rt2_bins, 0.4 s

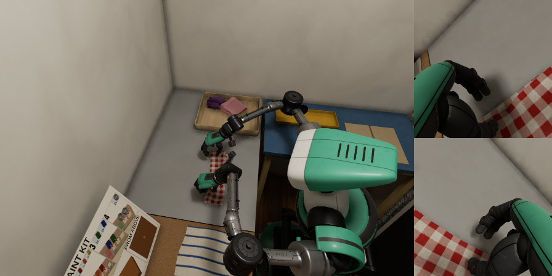R 555 -249 852, -2 0 -100, 98 18 -2, 35, tips 15 22 124, 24 72 125, 6 72 125, -10 40 66, -22 39 59. L 540 -44 849, -2 0 -100, -100 8 2, 36, tips 15 -21 124, 24 -72 125, 7 -72 125, -10 -40 66, -22 -39 59. Base. Camera 415 575 1861, 14 -67 -73, -98 -20 0

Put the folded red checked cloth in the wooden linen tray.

0 128 128 106 128 128 128 161 128 128 128 128 128 128 128 128 128 128 128 128 128 128 128 126 128 105 128 128 128 160 128 128 128 128 128 128 128 128 128 128 128 128 128 128 128 128 128 128
